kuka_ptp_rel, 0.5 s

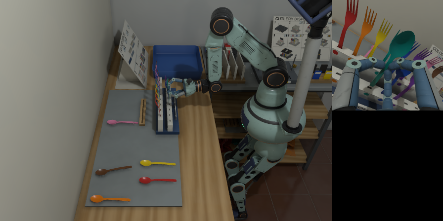R joints 10 39 143 -16 -91 88, 511 -26 1012, 99 10 -12, 10 -99 2, 8, tips 0 -14 132, 9 5 131, -9 6 131. Torso joints 303. Base. Camera 531 1266 1973, -1 -76 -65, -100 0 2

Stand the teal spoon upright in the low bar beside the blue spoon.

PTP_REL {A1 -0.15, A2 1.23, A3 0.02, A4 0.14, A5 -1.21, A6 -0.33}
GRIP(0.0)
